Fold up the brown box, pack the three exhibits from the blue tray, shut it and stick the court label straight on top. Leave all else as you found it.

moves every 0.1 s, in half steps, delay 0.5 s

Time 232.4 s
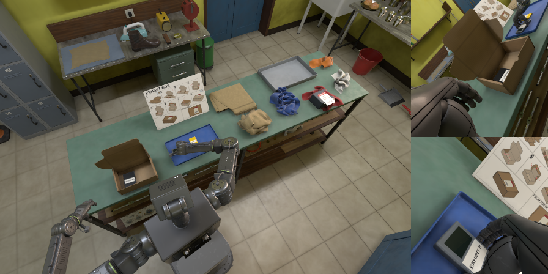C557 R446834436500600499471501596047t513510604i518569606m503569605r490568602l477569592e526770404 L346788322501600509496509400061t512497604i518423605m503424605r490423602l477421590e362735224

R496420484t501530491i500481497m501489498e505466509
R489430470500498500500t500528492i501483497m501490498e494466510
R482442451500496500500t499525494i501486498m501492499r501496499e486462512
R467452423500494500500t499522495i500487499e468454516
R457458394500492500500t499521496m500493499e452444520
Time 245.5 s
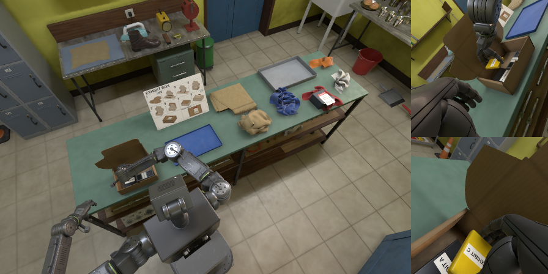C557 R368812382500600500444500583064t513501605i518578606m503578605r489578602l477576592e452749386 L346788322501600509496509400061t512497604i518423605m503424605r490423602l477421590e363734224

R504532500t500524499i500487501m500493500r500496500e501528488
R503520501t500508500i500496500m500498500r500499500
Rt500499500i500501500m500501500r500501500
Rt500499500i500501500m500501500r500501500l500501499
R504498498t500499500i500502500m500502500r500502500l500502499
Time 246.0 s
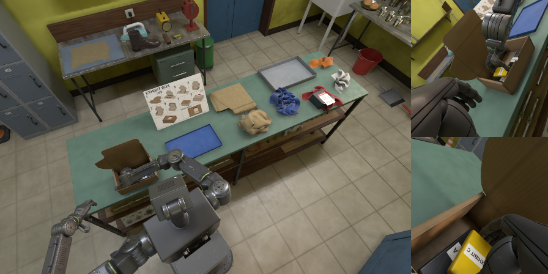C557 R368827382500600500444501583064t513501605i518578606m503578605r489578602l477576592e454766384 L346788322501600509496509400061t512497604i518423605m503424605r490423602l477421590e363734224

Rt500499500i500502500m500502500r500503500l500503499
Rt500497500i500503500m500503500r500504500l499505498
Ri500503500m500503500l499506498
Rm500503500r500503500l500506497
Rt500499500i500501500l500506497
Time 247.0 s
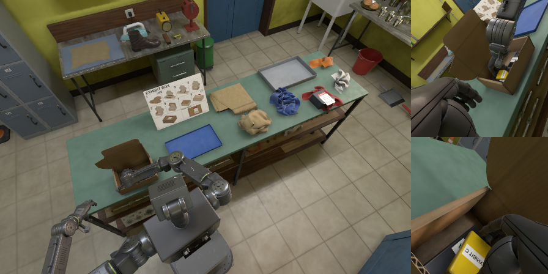C557 R368830382500600500444500583076t513495605i518584606m503584605r489585602l477580590e454770383 L346788322501600509496509400061t512497604i518423605m503424605r490423602l477421590e363734224

R516424496e507458521
R528432493t500501500r500499500e511452526
R543436491500500500500t500505501i500497501m500498500e523434536
R558436490499500503500t500501500i500498500l500498501e530416541
R568444492498502505500t500503501m500499500r500497500e537410542
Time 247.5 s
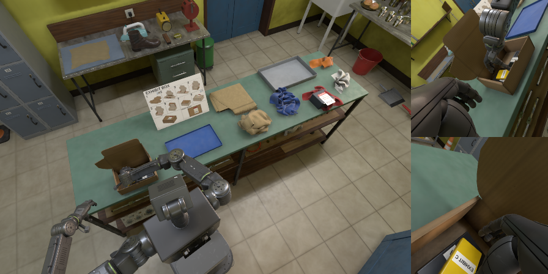C557 R368821382500600500444500583078t512494605i518585605m503585605r489585602l477584588e454767384 L346788322501600509496509400061t512497604i518423605m503424605r490423602l477421590e362734224

R573456494498504505500t500513501i499494501m500497500r500495500l500496502e541412535
R570468496496506506500t500503499i500498499m500495500e542426530
R568476496496506506500t500499499i500497500r500496500l500496502e542438525
R564480498495506507500t500497498m500495500r500496500e543446523
R565482500496506509500t500502500i500497500m500495500r500495500l500496502e543442518
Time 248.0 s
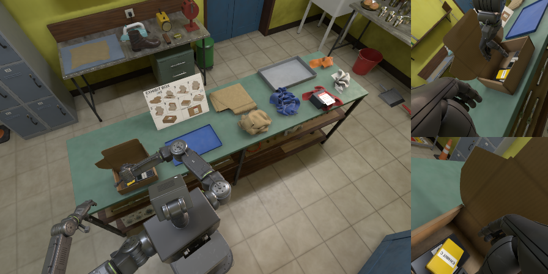C557 R375807381498600500444499583074t512497605i518582606m503583605r489584602l477583588e458755391 L346788322501600509496509400061t512497604i518423605m503424605r490423602l477421590e363734224

R570482505495506512500t500503500m500495500r500495500l500496501e549438517
R577480510495510516500t500505500m500495500r500495500l500496501e557434515
R586480523492514524500i500497500e577436519
R596480534490518532500e602456528
R603478548487524540500t500502500i500497500m500499500e629488537
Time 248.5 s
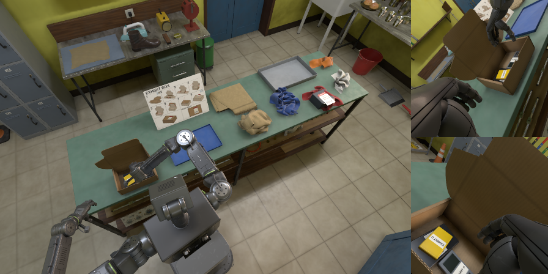C557 R388801380493600499447497585066t512500605i518579606m503578605r489578602l477578591e468739398 L346788322501600509496509400061t512497604i518423605m503424605r490423602l477421590e363734224

R606478553485526546500t500501500i500501500e648518538
R591482550488524542500t500508500i500498500m500497500e640532531
R571486538491518534500t500501500i500499500m500499500e609532516
R543492523495512521500t500504500m500499500
Rt500497500i500499500m500501500
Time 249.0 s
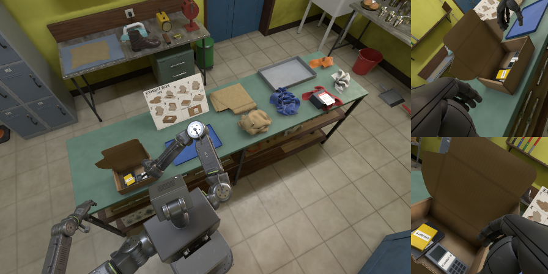C557 R405796384474597496456492589054t513506605i518574606m503572605r489572602l478570593e483726403 L346788322501600509496509400061t512497604i518423605m503424605r490423602l477421590e363734224

hold
Rl499503499
hold
hold
hold
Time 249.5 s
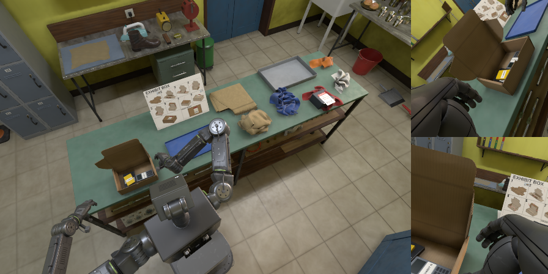C557 R420792392450586495471489595048t513510605i518572606m503570605r489572602l478570593e509731408 L346787322501600509496509400061t512497604i518423605m503424605r490423602l477421590e363734224

hold
R503500501
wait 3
B498504498
B492515491
B485528481
R498494488500500500500 B480539475
R495494487 B479543473
B481538476
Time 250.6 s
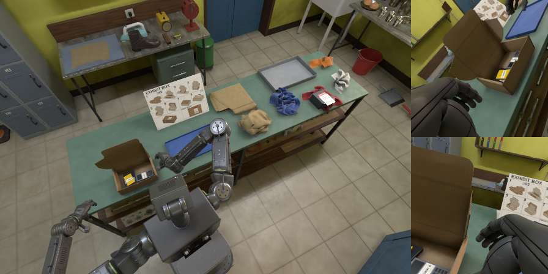C557 R420793393450586495472489595051t513508605i518572606m503571605r489572602l477570593e510731408 L346788322501600509496509400061t512497604i518423605m503424605r490423602l477421590e362734224

B486527483
R508504512 B493513492
hold
hold
hold
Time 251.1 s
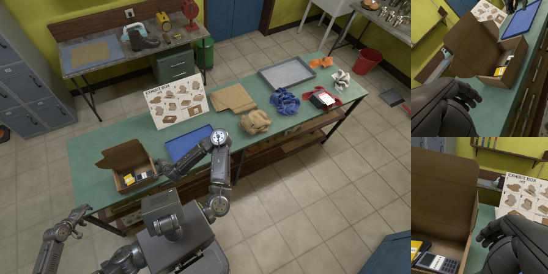C557 R419792380449586498479489597051t513508605i518572606m503571605r489572602l477570593e510731390 L340787315501600509489509401061t512497604i518423605m503424605r490423602l477421590e350734217

hold
hold
hold
hold
hold
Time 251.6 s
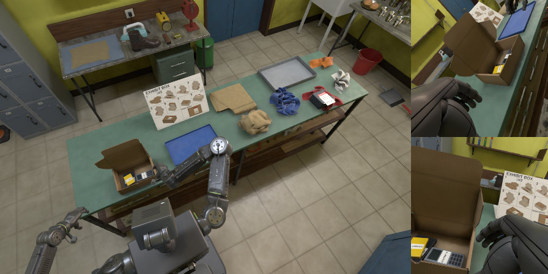C557 R419793376449586500482490598051t513508605i518572606m503571605r489572602l477570593e510731381 L337787313501600508485508401061t512497604i518423605m503424605r490423602l477421590e343735214

R502498504500502504500 L499488525499494498500
R501496506500506509500i500499500 L495478552500488496500i500501500l500501500
R500496513500510513500 L491464588501480493500
R499498521501512515500 L487454615500476491500t500499500m500501500r500501500
R498498523500514518500 L486446633502470490500
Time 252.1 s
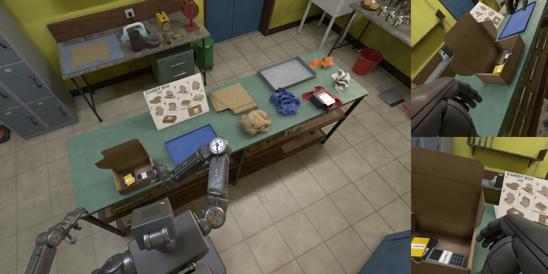C557 R418792375449586500482490598051t513508605i518572606m503571605r489572602l477570593e509731381 L337788312502600509486509401061t512497604i518423605m503424605r490423602l477421590e343734214

R498496523501516520500 L484442643502468490500
R498494521500516522500 L485438645502466490500l500500501e470572673
R500494522500516522500 L486438647502466490500i500501500m500501500r500501500l500501501e482524671
R500494522500516522500 L488438648500466491500e493478661
R500496522501516520500r500499500 L487438646500466491500t500499500e504450651
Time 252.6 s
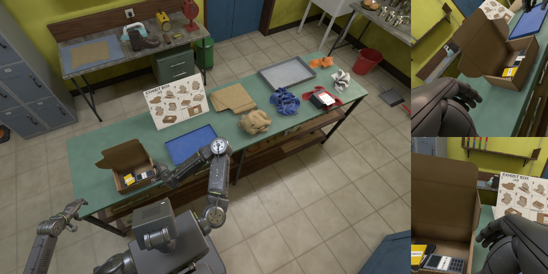C557 R418792377445583502486489598050t513508605i518571606m503571605r489572602l477570593e510733382 L336784322504600508493508401061t512498604i518424605m503424605r490423602l477423591e336744225

R499496521500514518500t500504500i500499500m500499500l499502499 L490442633501470493500e512438633
R498496517500512518500t500501500l499503499 L491448617502474495500i500501500m500501500
R498496514501510515500t500504500l499502499 L499458595503478496500
R499496512502508512500t500498500e500514500 L511466578502482499500t500498500r500501500l500501500e524460578
R500496509501508511500 L529474566502488499500t500499500e525466566
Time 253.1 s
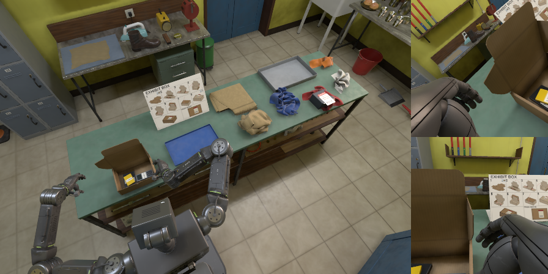C557 R417791383433574510501487599050t513508605i518571606m503571605r489572602l477570593e512738382 L331771356512599509519507402059t513497604i518425605m503425605r490425602l477423591e330757259

R500498509501508511500t500498500e498518501 L546478559503492501500t500499500i500501500r500502500l500501500e525472557
R499498512499510512500l500503499e500526500 L572484557503494501500t500499500i500502500m500501500e527478556
R499498516500512513500e503534501 L593488558t500498500i500502500m500502500r500502500l500502500e529472552
R498496517499512516500e504538498 L608490557t500494500i500503500e535472559
R498496517500512518500e500534500 L612490555t500498500i500502500m500502500e539476563
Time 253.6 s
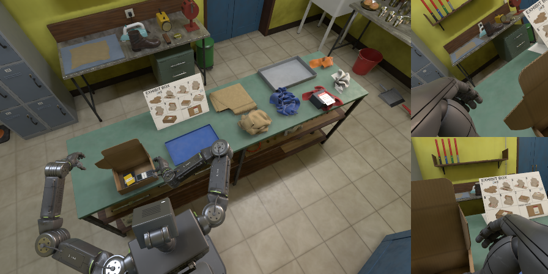C557 R416790387426565517511488599047t513510605i517570606m503570605r489571602l477570593e512742383 L331761381516598511537504407057t513496604i518426605m503426605r490425602l477424591e334747284

R498496514501510515500e499532498 L597490544r500501500e537484555
R498496510501508511500e499528498 L573492532
L543494518
R500498500
R499498498501502502500
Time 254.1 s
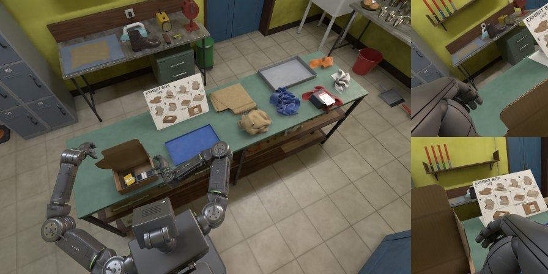C557 R415789391422558522519489597049t513509605i517570606m503570605r489571602l478569593e512747383 L346758394515598512541505409052t513493604i518428605m503427605r490427602l478427591e340740295

hold
R501500497
hold
hold
hold
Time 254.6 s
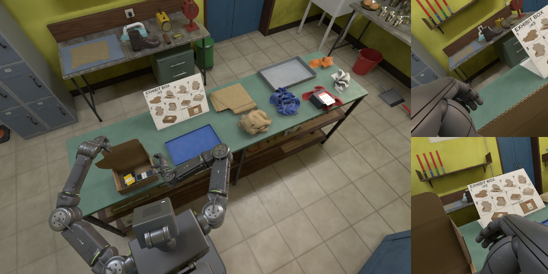C557 R415789393419552526525490596049t513509605i517570606m503570605r489571602l478569593e512752382 L360757401515598513541505409050t513492604i518429605m503429605r490428602l478427591e346738303

R500498496 L500500496
hold
hold
L500498496
hold
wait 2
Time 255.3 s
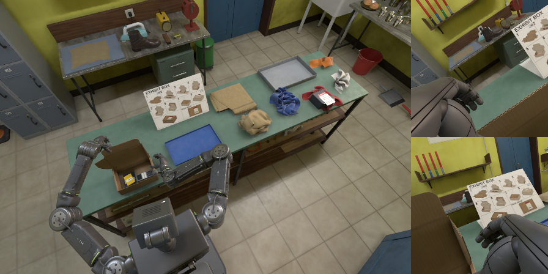C557 R415789393419552527526490596049t513509605i517570606m503570605r489571602l478569593e512753382 L360757401515598513541506409050t513492604i518429605m503429605r490428602l478427591e346738303

L504510498t500498500i500501500r500503500l499503500
L504524500t500492500i500505500m500502500r500506500l499506500
L505534502t500498500i500503500r500502500l500503500
L504536503t500495500i500505500m500505500r500505500l500505500
L504536503t500496500i500505500m500505500r500505500
L505536502t500496500m500505500l500506500
L505534502t500496500i500505500m500505500r500505500
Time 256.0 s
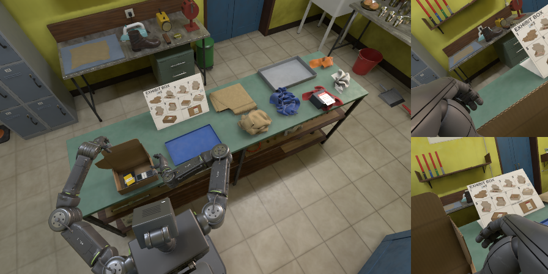C557 R414789393419552527526490596049t513509605i517570606m503570605r489571602l478569593e512753382 L360758401515598513541506409049t513491604i518430605m503429605r490430602l477429591e345738303

L505532502t500496500i500505500m500505500r500505500l500506500
L504522500i500505500m500505500r500505500l500506500
Lt500496500i500505500m500505500r500505500
Lt500496500i500505500m500505500r500505500l500505500
L501500497t500496500i500505500m500505500r500506500l500505500
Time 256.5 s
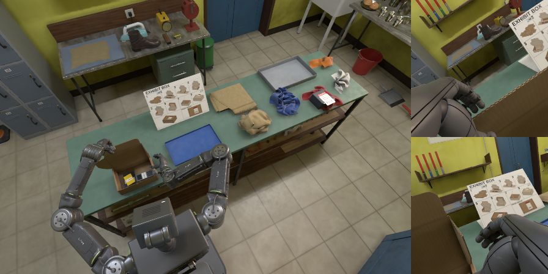C557 R414789393419552527526490596049t513509605i517570606m503570605r489571602l478569593e512753382 L361766402515598513541505409036t513484604i518437605m504435605r490437602l477436591e345742303

Lt500496500i500505500m500505500r500506500
Lt500496500i500505500m500505500r500506500l500504500
Lt500496500i500505500m500505500r500506500l500504500
Lt500495500i500505500m500505500r500506500l500504500
Lt500495500i500505500m500505500r500506500l500504500
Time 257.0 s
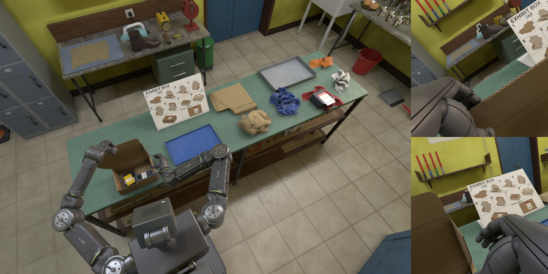C557 R414789393419552527526490596049t513509605i517570606m503570605r489571602l478569593e512753382 L362770402515598513541506409022t513479604i518445605m504443605r490445602l477444591e345744303

Lt500495500i500505500m500505500r500505499l500504500
Lt500495500i500505500m500505500l500504500
Lt499495500m500505500l500504500
Lt500494498i499504498m500501499l500505500
Lt502482492i499509495m500503497r500503499
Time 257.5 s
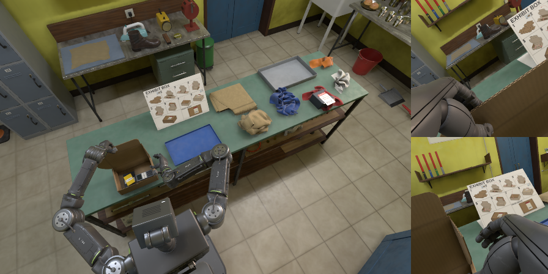C557 R414789393419552527526490596049t513509605i517570606m503570605r489571602l478569593e512753382 L361770402515598513541506409009t513473605i518452605m504450605r490454603l477450591e345744303

Lt504472485i498515492m500506496r501504498
L502498495503500501500t504470483i498516492r501505498
L507500483521500510500t504471484m501507497l501502499
L515502468539498518500i497516492
L520506456553500524500
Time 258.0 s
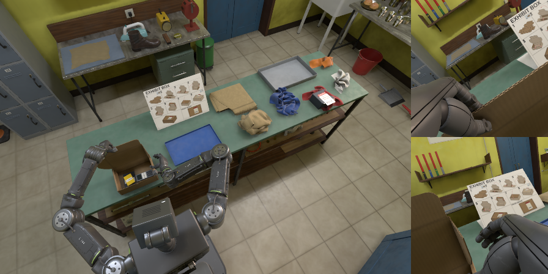C557 R414789393419552527526490596049t513509605i517570606m503570605r489571602l478569593e512753382 L362770402515598513541505409000t513469605i518457605m504456605r489456602l477457592e345744303

L522512455558500526500m500506497
R499500498 L522516459561502527500e471554434
L518522466561502527500
L517528471561502527500
L515534477561500527500t503473486i497518491r501505498l502503499
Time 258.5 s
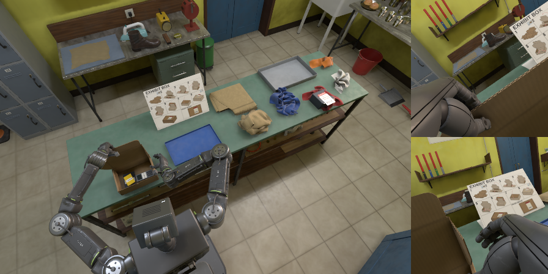C557 R415789393419552527526490596049t513509605i517570606m503570605r489571602l478569593e512752382 L362770400508596526541521411000t513467604i519457605m504457604r490457602l477457592e342746299

L511542483561500527500t503473485r500504498l501503499
L508548489561500527500
L504556498561500527500e530600480
L500560504560500525500e538594491
L498560510560500525500e543584505
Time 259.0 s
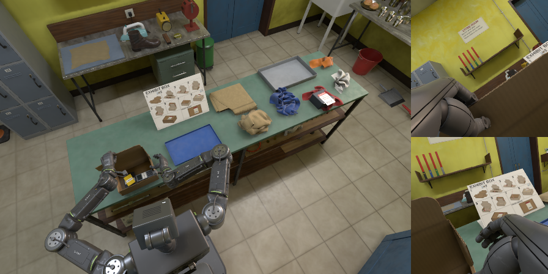C557 R414789393419552527526490596049t513509605i517570606m503570605r489571602l478569593e512753382 L365771393490575566531565430000t514465603i519456606m504456605r490457602l477456592e336758285

L498554510556500525500e545570517
L501540506540502517500
L504522503518502509500t504472484i497517492l500501500
L504502498493502495500
L504486495472500485500
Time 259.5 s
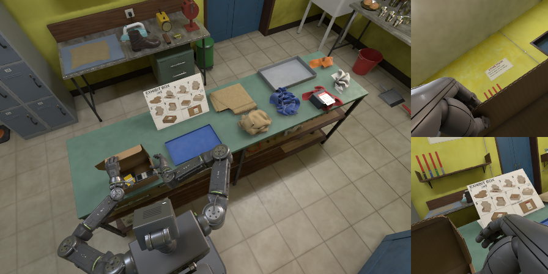C557 R414789393419552527526490596049t513509605i517570606m503570605r489571602l478569593e512753382 L366778392479535591515593467000t514465603i519455606m504455605r489455603l477456592e339778279

L506476495459500478500
L505474493458500479500t503478489i498513494m500506497r501505498
L506482495468502485500t501492497i499504498m500502499r500501500
L506490495t500501500i500499500m500499500r500499500l500499500
Lt500501500i501498500m500498500r500498500l500498500
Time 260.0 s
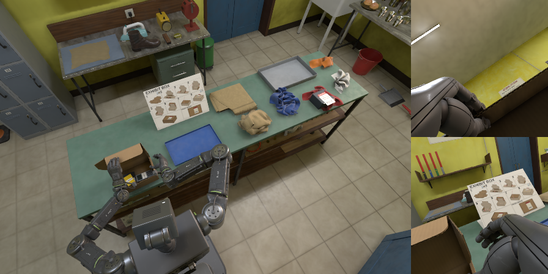C557 R414789393419552527526490596049t513509605i517570606m503570605r489571602l478569593e512753382 L365781393477516596506599485000t513466604i518456606m504455605r488455603l477456592e345786281

Lt500501500i501498500m500497500r500497500
Lt500502500i500498500m500497500r500497500l500498500
Lt500505500i500493500m500494500r500497499l500492500
Lt500511500i499487499m500489500r501491499l500485500
Li500485498r500492500l501483499
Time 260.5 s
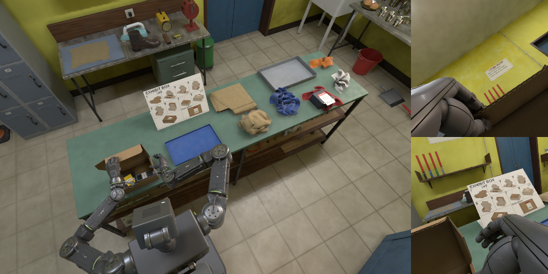C557 R414789393419552527526490596049t513509605i517570606m503570605r489571602l478569593e512753382 L366778392480539590516592464001t513468604i518455606m504454605r488454603l477456592e341780278

Li499491499m499494500r501494499l501491499
Lt500503500i499499500r501494499l500497499
Lt500502501i499503501l499501500
Lt500504500i500500501m500497500r501494500l499498500
L502492495496500497500t500503500m500497500r500498500
